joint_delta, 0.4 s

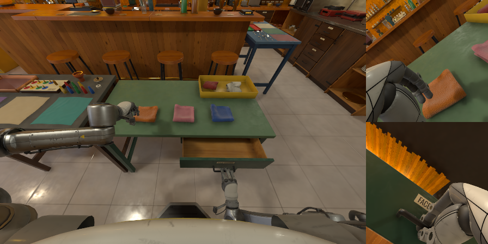R joints 6 40 -86 73 -98 -99 147, 373 -234 684, 96 1 -30, 30 0 96, 0, tips 18 46 133, 25 55 136, 5 52 133, -11 56 130. L joints 44 73 -69 137 15 -71 88, 560 254 933, 18 -1 -98, -98 1 -18, 42, tips 14 -22 134, 25 -79 135, 7 -80 135, -11 -80 131. Torso joints 721. Base. Head 0 50. Camera 132 1 1415, 64 0 -77, 0 -100 0

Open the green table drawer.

R471506492511479474491500t504535480i494475487m500493496r499496498 L500500500501499499500501t500500500i500499500m500501500 B500500500
